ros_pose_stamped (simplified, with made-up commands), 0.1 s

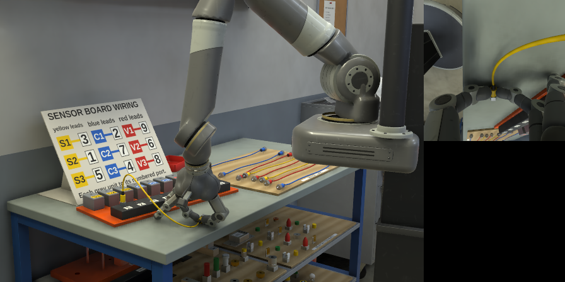R 409 123 8, 12 -38 -92, 99 -2 14, 7, tips 0 -17 157, 30 113 167, 0 13 160, -30 114 165. Base. Camera -159 1385 506, 38 -90 -20, -92 -39 1
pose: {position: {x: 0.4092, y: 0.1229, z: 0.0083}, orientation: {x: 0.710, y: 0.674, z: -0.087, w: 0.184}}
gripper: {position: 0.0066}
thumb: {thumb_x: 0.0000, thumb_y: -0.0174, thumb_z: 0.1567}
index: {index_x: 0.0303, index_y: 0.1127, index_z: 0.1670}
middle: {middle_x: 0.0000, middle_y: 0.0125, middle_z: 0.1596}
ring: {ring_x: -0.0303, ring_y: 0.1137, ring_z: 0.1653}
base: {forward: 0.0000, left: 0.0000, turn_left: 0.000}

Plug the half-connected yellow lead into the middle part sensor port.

pose: {position: {x: 0.4096, y: 0.1221, z: 0.0232}, orientation: {x: 0.710, y: 0.674, z: -0.087, w: 0.185}}
gripper: {position: 0.0000}
thumb: {thumb_x: 0.0000, thumb_y: -0.0134, thumb_z: 0.1547}
index: {index_x: 0.0303, index_y: 0.1077, index_z: 0.1700}
middle: {middle_x: 0.0000, middle_y: 0.0055, middle_z: 0.1556}
ring: {ring_x: -0.0303, ring_y: 0.1057, ring_z: 0.1703}
